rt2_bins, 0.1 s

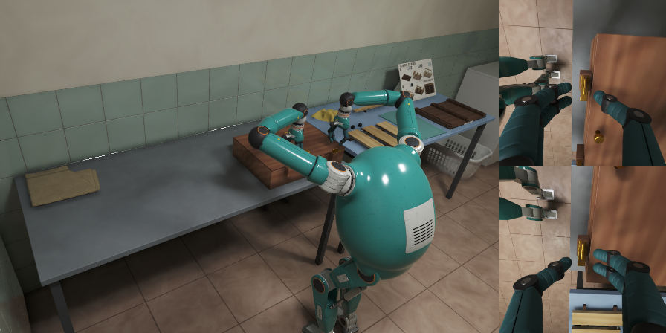R 432 -161 194, 2 -1 -100, 99 13 1, 32, tips 0 -25 145, 12 24 147, -12 23 146. L 425 141 194, 0 1 -100, 100 1 0, 32, tips 0 25 146, 12 -24 146, -12 -24 147. Base. Camera -735 1221 1153, 68 -49 -55, -54 -84 8

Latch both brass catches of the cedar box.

0 128 128 127 128 128 121 191 128 128 128 128 128 128 128 128 128 128 127 126 128 128 128 190 128 128 128 128 128 128 128 128 128 128 128 128
